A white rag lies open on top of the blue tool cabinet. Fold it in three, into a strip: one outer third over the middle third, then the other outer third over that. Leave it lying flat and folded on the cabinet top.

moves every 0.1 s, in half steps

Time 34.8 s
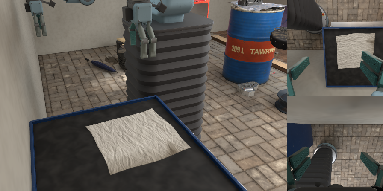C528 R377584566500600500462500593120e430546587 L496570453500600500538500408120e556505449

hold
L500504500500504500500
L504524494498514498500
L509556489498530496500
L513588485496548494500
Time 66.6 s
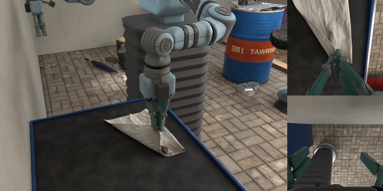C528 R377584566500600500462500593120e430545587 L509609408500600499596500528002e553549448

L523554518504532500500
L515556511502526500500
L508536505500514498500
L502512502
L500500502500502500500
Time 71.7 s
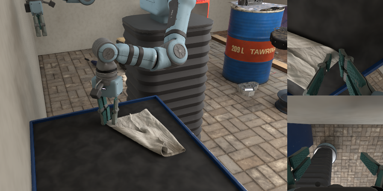C528 R377584566500600500462500593120e430545587 L471621436499600500406499534020e523578465

L502510500500500498490
L500510498500498500490
L502510498
L504510496500500500497
hold
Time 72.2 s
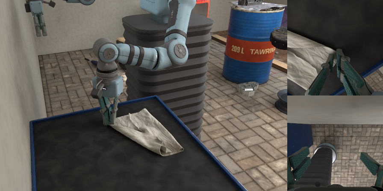C528 R377584566500600500462500593120e430546587 L472622436499600500406499534003e523578465

L504510496
L504510498500500500495
hold
hold
L502508498502500498520
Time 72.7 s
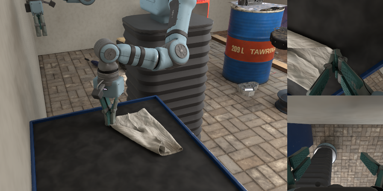C528 R377584566500600500462500593120e430546587 L472622436499600500406499534000e524578465

hold
hold
hold
hold
hold
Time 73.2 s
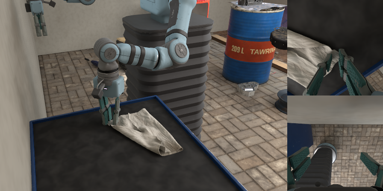C528 R377584566500600500462500593120e430546587 L472621436499600500406499534019e523578465

L500512498500498500503
L500504498500486498500
L500494498500470498504
L498492498500446498500
L500496500500422500503
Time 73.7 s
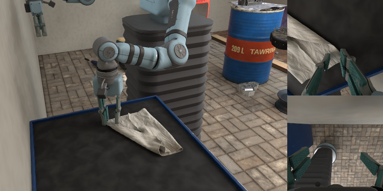C528 R377584565500600500462500593120e430546587 L472620435500600500400500503029e523578465

L500494502502414502500
L502490502506412504503
L502488500506412504500
L500486500504410502503
L500486500504412502500
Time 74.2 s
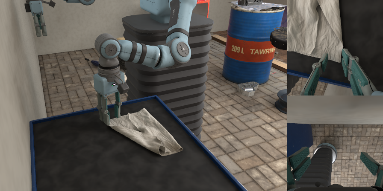C528 R377584566500600500462500593120e430546587 L472617435496600502430499428036e525576463

L500486500506410504503
L500486500506410504500
L500486502506412500503
L502486502508414503500
L500486502508412505500
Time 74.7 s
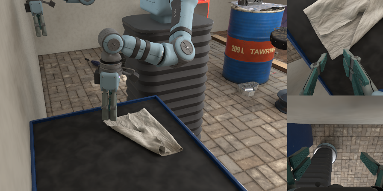C528 R377584566500600500462500593120e430546587 L472614436492600502499502400042e528575461

L500488502510412503503
L498488502510410501500
L498486502510412499500
L498488502510412499500
L496490504514410499500
